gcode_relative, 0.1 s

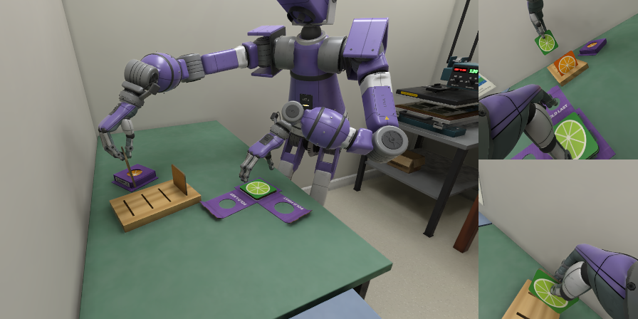R 701 -268 193, 1 16 -99, 94 -33 -4, 0, tips 15 38 125, 20 54 125, 4 52 126, -12 51 121. L 390 -25 72, 0 -8 -100, -91 42 -3, 96, tips 15 15 121, 20 -105 124, 4 -110 124, -13 -110 121. Base. Camera 1069 348 491, -75 -49 -44, -55 84 0

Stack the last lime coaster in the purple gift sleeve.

T1 G91 G1 X-12.0 Y5.9 Z-0.3 A0.3 B1.9 C0.2 S0.0
T2 G91 G1 X-1.4 Y-4.1 Z5.8 A0.9 B-1.9 C-3.3 S96.0
T2 M100 (thumb) 1.1 -0.2 0.1
